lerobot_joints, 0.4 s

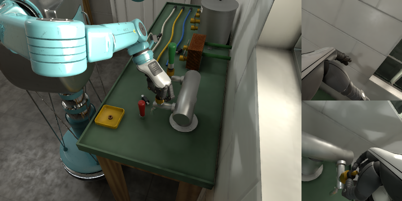R joints 118 45 -124 124 61 -88 128, 456 -265 198, 0 0 -100, 68 -73 0, 15, tips 16 26 107, 18 67 108, 7 44 65. L joints 77 7 -28 123 30 -102 108, 486 -3 551, 36 -86 -35, -92 -38 -1, 96, tips 15 12 123, 21 -106 124, 4 -106 125. Torso joints 336. Base. Camera 453 -746 704, -4 68 -74, 100 4 -2
{"right_j1.pos": 117.6, "right_j2.pos": 45.2, "right_j3.pos": -124.5, "right_j4.pos": 124.3, "right_j5.pos": 61.5, "right_j6.pos": -87.5, "right_j7.pos": 128.1, "right_grip.pos": 15, "right_thumb_x.pos": 15.8, "right_thumb_y.pos": 25.8, "right_thumb_z.pos": 106.7, "right_index_x.pos": 17.7, "right_index_y.pos": 67.0, "right_index_z.pos": 107.8, "right_middle_x.pos": 6.6, "right_middle_y.pos": 43.7, "right_middle_z.pos": 65.1, "left_j1.pos": 76.8, "left_j2.pos": 7.0, "left_j3.pos": -28.5, "left_j4.pos": 122.7, "left_j5.pos": 29.9, "left_j6.pos": -101.8, "left_j7.pos": 108.2, "left_grip.pos": 100, "left_thumb_x.pos": 15.2, "left_thumb_y.pos": 11.9, "left_thumb_z.pos": 123.1, "left_index_x.pos": 21.2, "left_index_y.pos": -105.6, "left_index_z.pos": 124.3, "left_middle_x.pos": 4.1, "left_middle_y.pos": -106.2, "left_middle_z.pos": 125.3, "t1.pos": 335.8, "forward.pos": 0.0, "left.pos": 0.0, "turn_left.pos": 0.0}

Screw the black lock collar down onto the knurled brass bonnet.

{"right_j1.pos": 117.8, "right_j2.pos": 63.4, "right_j3.pos": -124.4, "right_j4.pos": 129.0, "right_j5.pos": 49.9, "right_j6.pos": -61.6, "right_j7.pos": 81.7, "right_grip.pos": 15, "right_thumb_x.pos": 16.7, "right_thumb_y.pos": 25.8, "right_thumb_z.pos": 106.7, "right_index_x.pos": 17.7, "right_index_y.pos": 67.1, "right_index_z.pos": 107.8, "right_middle_x.pos": 6.6, "right_middle_y.pos": 42.5, "right_middle_z.pos": 72.7, "left_j1.pos": 76.7, "left_j2.pos": 7.1, "left_j3.pos": -28.4, "left_j4.pos": 122.6, "left_j5.pos": 29.9, "left_j6.pos": -101.7, "left_j7.pos": 108.1, "left_grip.pos": 100, "left_thumb_x.pos": 15.1, "left_thumb_y.pos": 11.9, "left_thumb_z.pos": 123.1, "left_index_x.pos": 21.2, "left_index_y.pos": -105.6, "left_index_z.pos": 124.3, "left_middle_x.pos": 4.1, "left_middle_y.pos": -106.1, "left_middle_z.pos": 125.3, "t1.pos": 335.9, "forward.pos": 0.0, "left.pos": 0.0, "turn_left.pos": 0.0}
